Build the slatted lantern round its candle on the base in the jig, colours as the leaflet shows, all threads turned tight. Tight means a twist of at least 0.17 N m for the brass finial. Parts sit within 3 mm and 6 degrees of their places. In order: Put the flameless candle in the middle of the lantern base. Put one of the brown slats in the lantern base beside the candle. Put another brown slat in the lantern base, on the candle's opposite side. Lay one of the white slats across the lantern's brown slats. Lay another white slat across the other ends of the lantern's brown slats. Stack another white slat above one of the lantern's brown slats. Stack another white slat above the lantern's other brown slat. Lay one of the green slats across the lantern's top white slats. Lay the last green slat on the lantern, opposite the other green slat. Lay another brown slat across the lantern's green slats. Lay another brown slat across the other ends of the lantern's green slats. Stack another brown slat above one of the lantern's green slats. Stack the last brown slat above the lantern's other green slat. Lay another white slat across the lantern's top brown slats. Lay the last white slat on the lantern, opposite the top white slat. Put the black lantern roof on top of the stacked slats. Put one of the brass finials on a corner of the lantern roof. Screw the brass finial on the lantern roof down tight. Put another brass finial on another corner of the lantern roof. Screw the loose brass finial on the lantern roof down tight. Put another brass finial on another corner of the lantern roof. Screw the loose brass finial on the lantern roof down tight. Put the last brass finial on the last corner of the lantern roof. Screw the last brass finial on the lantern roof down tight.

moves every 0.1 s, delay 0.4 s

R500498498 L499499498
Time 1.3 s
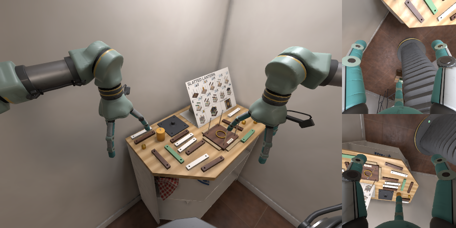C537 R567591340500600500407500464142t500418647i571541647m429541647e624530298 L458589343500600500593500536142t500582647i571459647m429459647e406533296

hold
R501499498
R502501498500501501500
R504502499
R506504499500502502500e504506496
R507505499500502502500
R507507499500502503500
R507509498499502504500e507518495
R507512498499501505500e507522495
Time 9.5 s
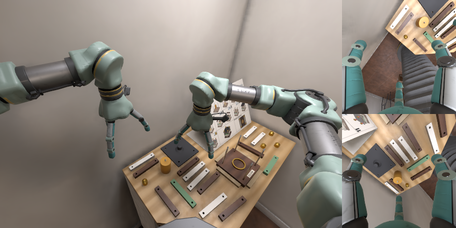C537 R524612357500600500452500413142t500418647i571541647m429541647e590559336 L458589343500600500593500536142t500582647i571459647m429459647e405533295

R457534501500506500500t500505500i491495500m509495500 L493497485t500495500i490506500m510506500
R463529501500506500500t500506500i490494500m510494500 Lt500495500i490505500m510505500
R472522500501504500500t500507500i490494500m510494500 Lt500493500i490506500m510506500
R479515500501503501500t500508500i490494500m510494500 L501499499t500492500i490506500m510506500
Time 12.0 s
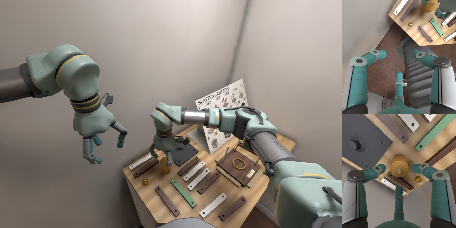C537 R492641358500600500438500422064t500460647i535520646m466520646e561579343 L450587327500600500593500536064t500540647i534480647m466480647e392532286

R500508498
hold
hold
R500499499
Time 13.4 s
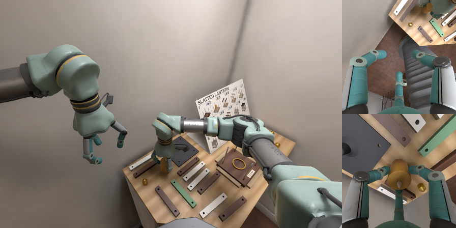C537 R492651358500600500438500422048t500469647i528516646m472516647e560585341 L450587327500600500593500536064t500540647i534480647m466480647e392532286

R516467500500501500500m509495497
R535461500500503500500 L500498498
R550461501500504500500
R558462500500505500500
R560463501499505499500
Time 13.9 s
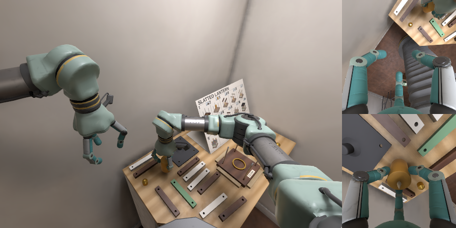C537 R493647358500600500438500422045t500470646i527515645m474515646e561583341 L450587327500600500593500536064t500540647i534480647m466480647e392532286

R559463501499505499500
R558463501500505499500
R558463501500505500500
R558464500500505500500
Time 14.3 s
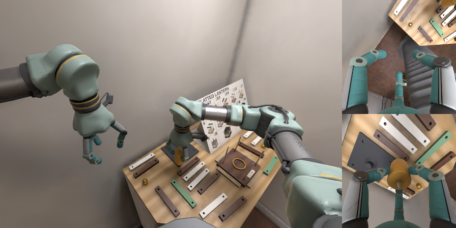C537 R511633359500600500434500425045t500470646i527515645m474515646e577574340 L449587327500600500593500536064t500540647i534480647m466480647e392531286

R559465501500504500500
R560468500500504499500
R563473501500505499500
R565480501500505499500
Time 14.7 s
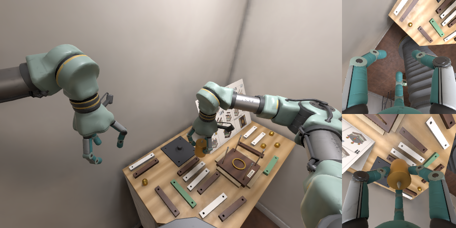C537 R533620360500600500429500430045t500470646i527515645m474515646e596565332 L449587327500600500593500536064t500540647i534480647m466480647e392531286

R566487501500505500500
R562501501500505500500
R554520501500505500500
R539541500500504499500
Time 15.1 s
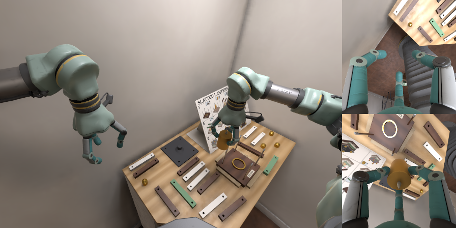C537 R556609361500600500425500434045t500470646i527515645m474515646e611558321 L449587327500600500593500536064t500540647i534480647m466480647e392532286

R521556499500503499500
R507559499500502499500
R501555498
R499544498
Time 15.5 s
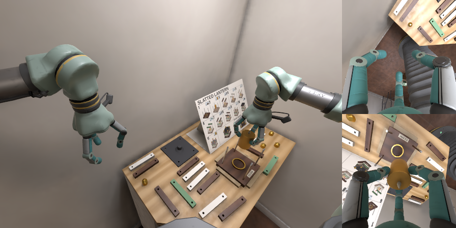C537 R576610362499600500421500438045t500470646i527515645m474515646e622556307 L449587327500600500593500536064t500540647i534480647m466480647e391532286

R499533498
R500521498
hold
hold
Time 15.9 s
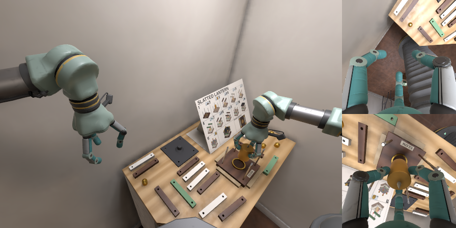C537 R582634361500600499420500441045t500470646i527515645m474515646e623560305 L449587327500600500593500536064t500540647i534480647m466480647e391532286

hold
hold
R499498499
R498498499
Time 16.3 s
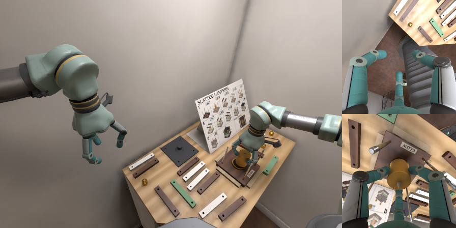C537 R582641361500600500419500441045t500470646i527515645m474515646e622563306 L449587327500600500593500536064t500540647i534480647m466480647e391532286

hold
R498498499
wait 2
Ri492494498
hold
R499498499
R497499499
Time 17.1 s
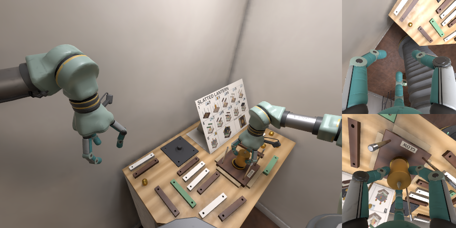C537 R582641362500600500420500441045t500470646i527515645m474515646e622563307 L449587327500600500593500536064t500540647i534480647m466480647e391532286

R496500499
R496502499
R498504498
R500505498
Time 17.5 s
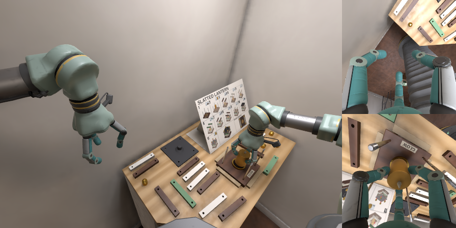C537 R582641362500600500420500441045t500470646i527515646m474515646e622563307 L449587327500600500593500536064t500540647i534480647m466480647e391532286

R500505498
R500505499i490495497m509494497
R499504499
R499502499
